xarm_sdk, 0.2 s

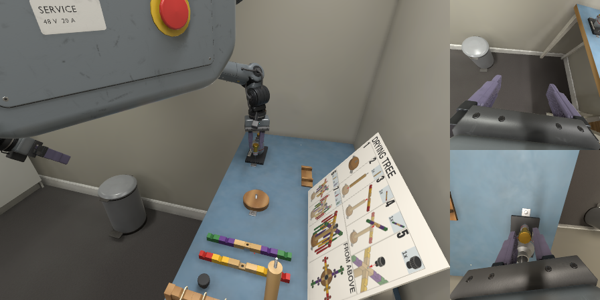R 201 -557 87, -1 0 -100, 68 73 0, 33. L 508 84 180, 13 -62 -77, -94 -33 11, 94. Camera -340 95 587, 64 -56 -53, -67 -74 -3
right.set_servo_cartesian([201.3, -557.0, 87.4, -179.8, -0.3, 137.0])
right.set_gripper_position(299)
left.set_servo_cartesian([507.6, 84.5, 179.6, 172.1, -38.9, -65.9])
left.set_gripper_position(850)

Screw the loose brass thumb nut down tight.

right.set_servo_cartesian([201.2, -557.3, 87.4, -179.8, -0.3, 137.0])
right.set_gripper_position(191)
left.set_servo_cartesian([507.6, 84.3, 179.6, 172.1, -38.9, -65.9])
